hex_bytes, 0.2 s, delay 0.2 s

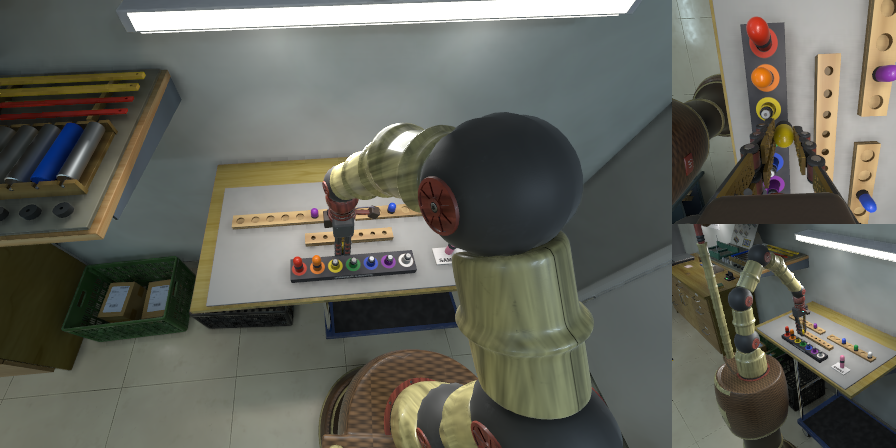R 19 749 420, 1 100 1, -9 -1 100, 25. Camera 861, 0 83 55, 100 0 0

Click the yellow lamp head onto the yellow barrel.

8267C57F2800800800FF3
